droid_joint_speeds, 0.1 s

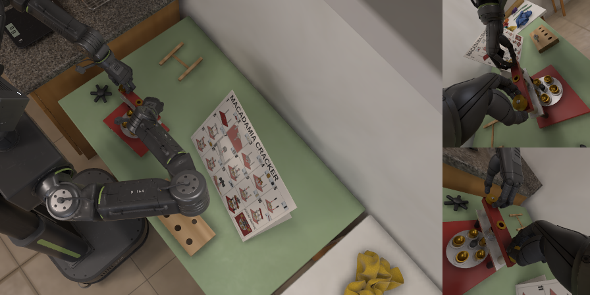R joints 103 44 -117 131 49 -49 67, 424 -58 165, 0 1 -100, 79 62 0, 2, tips 21 37 101, 20 46 104, 5 58 106, -8 35 48, -18 35 43. L joints 107 48 -122 123 91 -31 -2, 418 82 165, 0 0 -100, -30 95 0, 32, tips 13 -17 104, 20 -62 105, 5 -62 105, -8 -34 55, -18 -33 50. Torso joints 739. Base. Camera 154 -612 1550, 25 21 -94, 74 -67 4

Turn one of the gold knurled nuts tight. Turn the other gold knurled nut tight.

[0.00, 0.00, 0.00, 0.00, 0.00, 0.00, 0.00, 1.00, -0.009, -0.091, 0.031, 0.011, 0.070, 0.018, 0.006, 0.074, 0.019, 0.002, -0.006, 0.011, 0.000, 0.000, 0.000, 0.02, 0.01, 0.01, 0.01, 0.02, -0.02, -0.01, 0.45, 0.001, 0.054, 0.000, 0.000, -0.054, 0.001, 0.000, -0.055, 0.000, 0.000, 0.000, 0.000, 0.000, 0.000, 0.000, 0.000, 0.000, 0.000, 0.00]
